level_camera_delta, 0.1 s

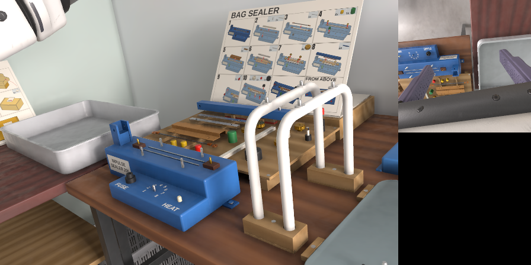R -398 8 753, 0 100 0, -79 0 61, 110. Base. Camera 328, -5 33 94, 99 15 0

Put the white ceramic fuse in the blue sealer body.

R512504500500503500460 B500500500
